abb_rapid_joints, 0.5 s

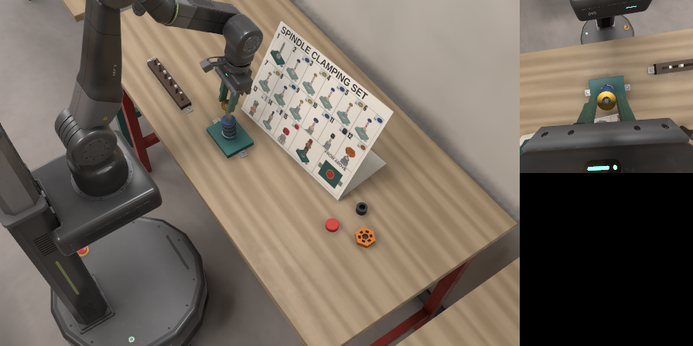R joints -1 29 97 1 69 3, 431 -57 1011, -26 2 -97, 5 100 0, 35. Torso joints 499. Base. Camera -72 -977 2249, 30 46 -83, 83 -55 0
MoveAbsJ [-0.7,29.0,96.7,1.2,69.3,3.2], vmax, fine, tool0;
g_MoveTo 34.7;
Set_torso [499.1];
Set_base [0.0,0.0,0.0];

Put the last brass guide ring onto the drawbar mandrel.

MoveAbsJ [-0.6,33.4,98.9,1.3,62.6,3.0], vmax, fine, tool0;
g_MoveTo 28.8;
Set_base [0.0,0.1,0.0];
